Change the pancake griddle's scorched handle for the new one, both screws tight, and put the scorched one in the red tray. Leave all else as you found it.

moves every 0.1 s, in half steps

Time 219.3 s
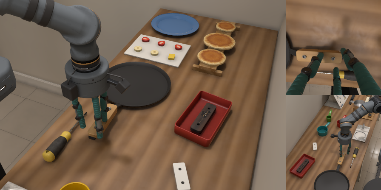C541 R469646390500600500542500409056e418548371

R500488500502496499500
R500468500504488499500
R493454498509472495500
R483456494516448487500
R472468487521430481500
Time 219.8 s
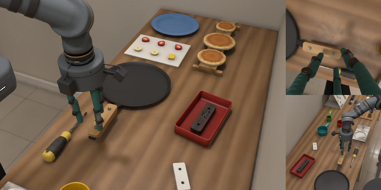C541 R468638390504600508562504421056e412541367

R466486485522422479500e445460459
R466498483520420475500e454468460
R468502483519424471500e459470460
R466500483516428468500e464472462
R466498485514432464500
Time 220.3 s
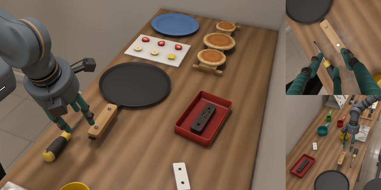C541 R458636386514594532598492481056e399532357

R468500484513434463500
R466500485510434460500
R466500485509436458500
R466500485508438454500
R468500484508438450500e488510464
